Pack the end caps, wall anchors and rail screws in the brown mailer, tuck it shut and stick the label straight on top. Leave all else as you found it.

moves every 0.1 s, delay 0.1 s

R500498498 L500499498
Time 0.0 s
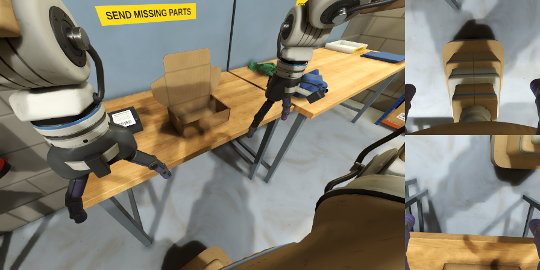C543 R547567337500600500416500446126t500426646i500574647e591483303 L465562282500600500584500554126t500575646i500426647e427484241 E468543

E510503
E535511
R499499499 E568521
E595529
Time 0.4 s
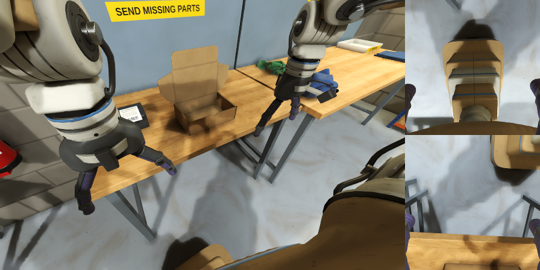C545 R560566331500600500410500456126t500426646i500574647e599482293 L471561286500600500590500544126t500575646i500426647e429483249 E474545

L499499499 E605531
E594528
E565519
hold
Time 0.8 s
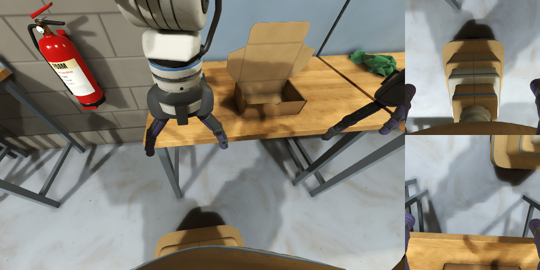C552 R595564302500600500400500495126t500426646i500574647e616480251 L495559295500600500600500505126t500575646i500426647e442481277 E497552

hold
hold
hold
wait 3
R499495498e499496501 L499495498e501498500
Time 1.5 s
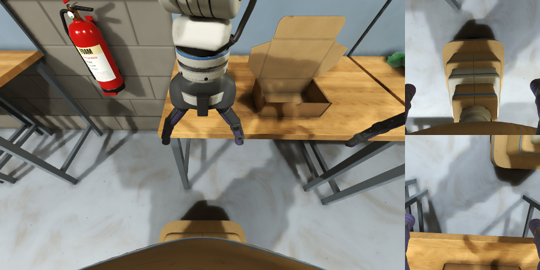C553 R598563297500600500400500500126t500426646i500574647e616480245 L499558295500600500600500500126t500575646i500426647e445481280 E500553

R499488498e498489500 L499489498e501492501
R499480499e498481500 L499481499e502485500
R499475499e497477500 L499475499e502480499
R499472499e496475499 L499472499e502478498
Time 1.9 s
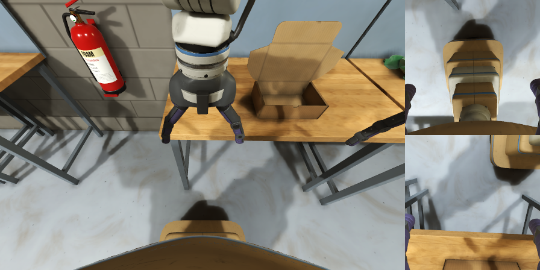C553 R598562298500600500400500500126t500426646i500574647e615479245 L499557296500600500600500500126t500575646i500426647e445481280 E500553

R499475499e497476500 L499475499e502480499
R499477499e498478501 L498478499e502480499
R499478499e499479501 L499479499e502481500
R499478499e499479501 L499479499e502482500
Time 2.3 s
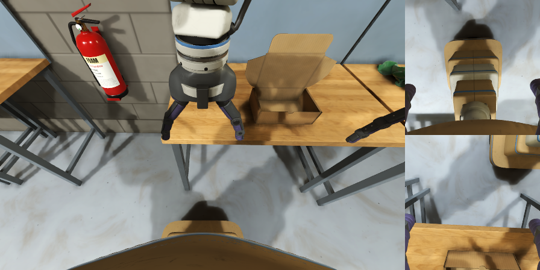C553 R598562299500600500400500500126t500426646i500574647e614478246 L499556297500600500600500500126t500575646i500426647e445481281 E500553

R499479499e499479501 L499479498e502482501
R499478499e499479501 L498479498e501481501
R499481499e500479502 L499481499e501482502
R499487499e501483504 L499487499e501487504
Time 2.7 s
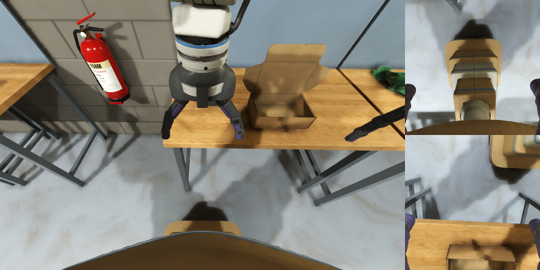C553 R598562300500600500400500500126t500426646i500574647e614478247 L498557297500600500600500500126t500575646i500426647e445482282 E500553

hold
L499499499
hold
hold
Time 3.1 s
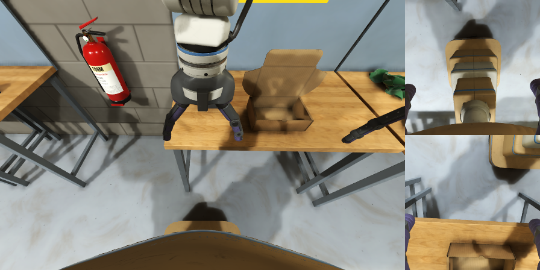C553 R598564300500600500400500500126t500426646i500574647e614478247 L499559298500600500600500500126t500575646i500426647e445483283 E500553

hold
hold
R501498499501501500500
R505497500502503500500
R510495500503505501500
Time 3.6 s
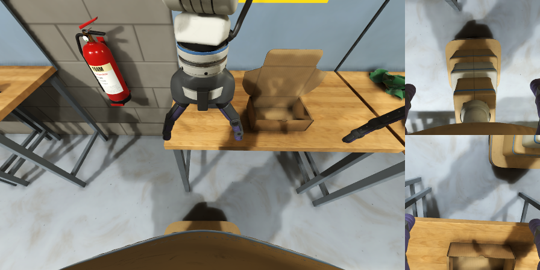C553 R599563300500600501400500501126t500426646i500574647e615478246 L499558298500600500600500500126t500575646i500426647e445483283 E500553

R516495500505506502500e508504487
R521495500506508503500e510506482
R525495499507510504500e513509480
R528496498508512504500e515513477
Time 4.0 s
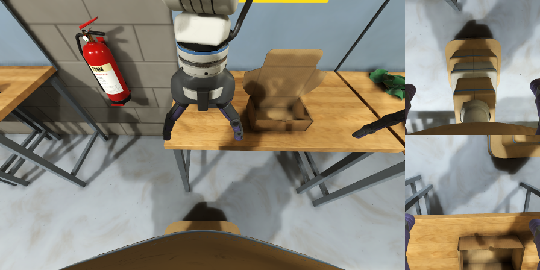C553 R606562301496600508401495511126t500426646i500574647e620481239 L499558298500600500600500500126t500575646i500426647e445483283 E500553

R531499496508512505500e517517475
R533504495509513506500e518521474
R531509494508513507500
R529514494508513508500
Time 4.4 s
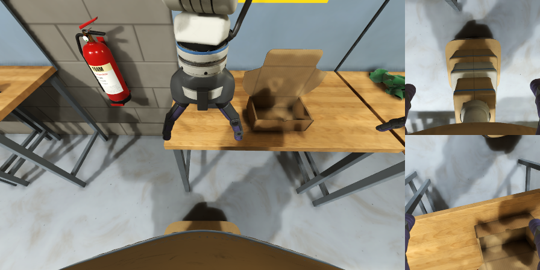C553 R620563300490597522405483528126t500426646i500574647e627491227 L499558298500600500600500500126t500575646i500426647e445483283 E500553

R527520495507512508500
R522527496506511509500e518539485
R515532498505509509500e518544491
R508537502504506509500e517546497
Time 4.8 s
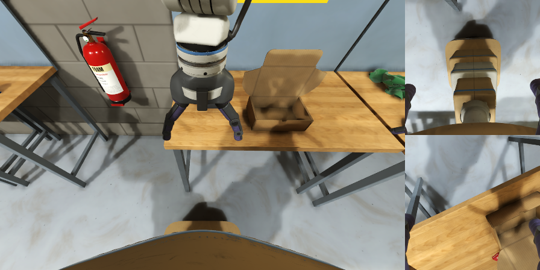C553 R631573299481592534415467541126t500426646i500574647e635507220 L498558298500600500600500500126t500575646i500426647e445483283 E500553

R501539506502504508500e514542506
R494540511501501508500e513542511
R488539515500499506500e510538518
R484536517500496503500e507533523
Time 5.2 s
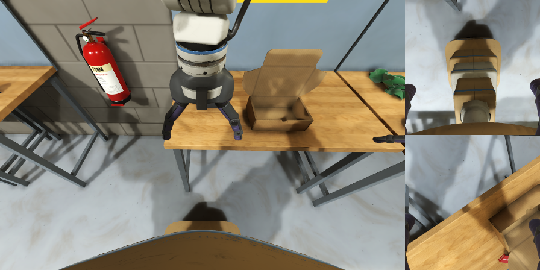C553 R630590303470588538421455543126t500426646i500574647e640524224 L498558298500600500600500500126t500575646i500426647e445483283 E500553

R483532519499494501500e505528529
R483526521498493498500e502519533
R486522520498493495500
R489517520499492493500
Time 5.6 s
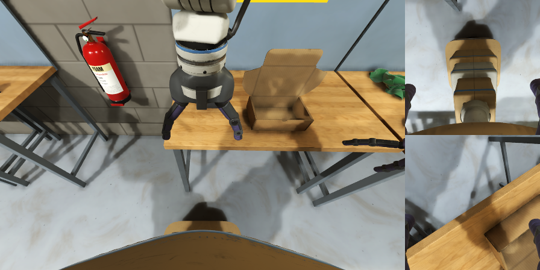C553 R624603312467589533418456536126t500426646i500574647e641532237 L498558298500600500600500500126t500575646i500426647e445482283 E500553

R494511520499492491500e497501533 Le503499500
R500505518499492489500e495494530
R507500519499492486500e494487531 Le503501501
R512496517499493485500e493485527
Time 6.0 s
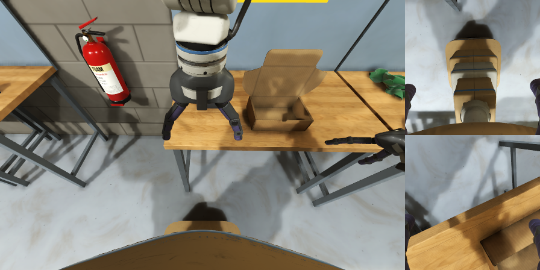C553 R622609320475593528409468526126t500426646i500574647e639532249 L498558298500600500600500500126t500575646i500426647e445483283 E500553

R515493512499495486500e494485520
R517490510499496487500e495484516
R518487508500497488500e494484514
R517487507500498489500e495485510
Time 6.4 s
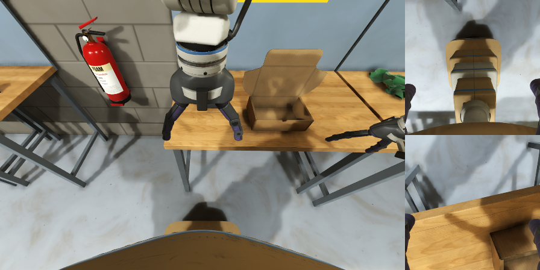C553 R630606326491596525403486520126t500426646i500574647e637525256 L498558298500600500600500500126t500575646i500426647e445483283 E500553

R514488505500499490500e495487509
R512489504500499492500e496490507
R508491502500499495500e497493505
R504494500500500497500
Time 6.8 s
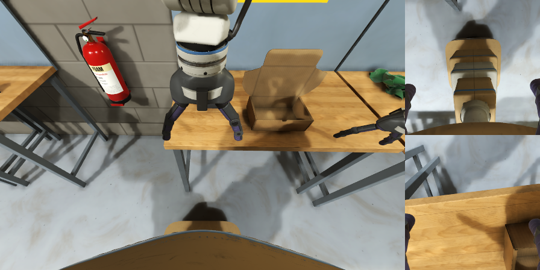C553 R637602328503597525402498518126t500426646i500574647e636521258 L498558298500600500600500500126t500575646i500426647e445483283 E500553

R501497499
hold
hold
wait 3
R498496498
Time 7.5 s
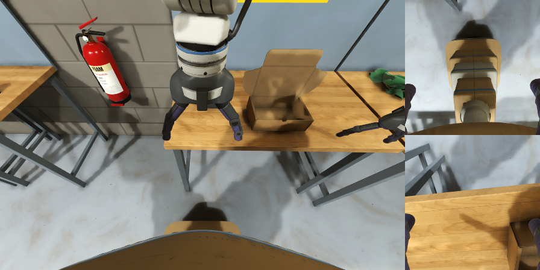C553 R638602328505597525402500518126t500426646i500574647e635521258 L498558298500600500600500500126t500575646i500426647e445483283 E500553

R497496497
R498497498
hold
hold
